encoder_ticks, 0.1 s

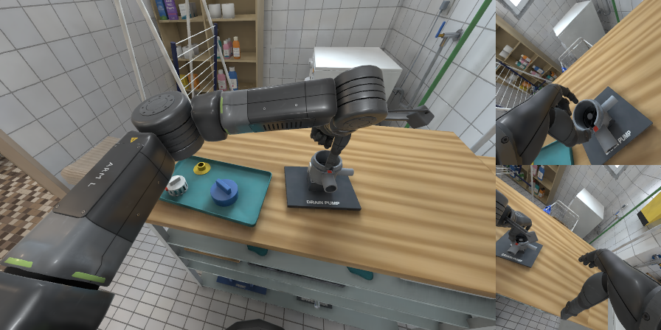R joints 8 129 35 109 117 -73 38, 413 -290 351, 0 0 -100, 100 0 0, 96, tips 15 -12 123, 21 106 124, 4 106 125, -13 107 122, -28 104 102. L joints 105 7 -83 87 59 -93 78, 550 -58 144, 1 2 -100, -100 -3 -1, 40, tips 15 -10 124, 15 -88 124, 7 -44 71, -10 -41 63, -22 -40 57. Torso joints 199. Base. Head 17 36. Camera 146 23 467, 68 24 -69, 29 -96 -4
2137,3515,2448,3287,3375,1217,2486,96,15,-12,123,21,106,124,4,106,125,-13,107,122,-28,104,102,3240,2129,1107,3039,2719,990,2939,40,15,-10,124,15,-88,124,7,-44,71,-10,-41,63,-22,-40,57,199,0,0,2048,2241,2462

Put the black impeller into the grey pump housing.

2137,3515,2448,3287,3375,1217,2485,96,15,-12,123,21,106,124,4,106,125,-13,107,122,-28,104,102,3235,2162,1124,3071,2752,1031,2816,40,15,-10,124,15,-84,125,6,-44,73,-10,-41,64,-22,-40,58,199,0,0,2048,2240,2462
